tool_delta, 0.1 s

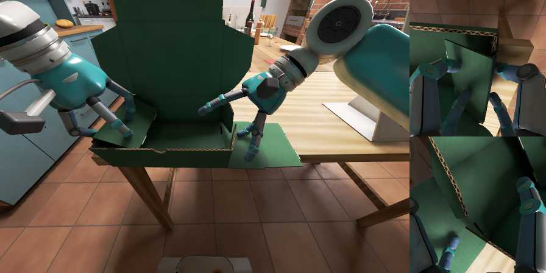R 52 193 245, -64 76 -5, -17 -8 98, 126, tips 0 -97 106, 72 0 124, 0 97 107, -50 0 123. L -176 170 222, 18 96 22, -66 29 -69, 45, tips 0 36 122, 39 0 122, 0 -22 120, -32 0 123. Base. Head 0 43. Camera 1012, 0 68 73, 100 0 0

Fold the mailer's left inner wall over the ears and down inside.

R510499510485500509500t500499499i500500500m500499501r498500500 L501502504499500500498t500498500i500500500m500500500r501500500 B500500500 E500500
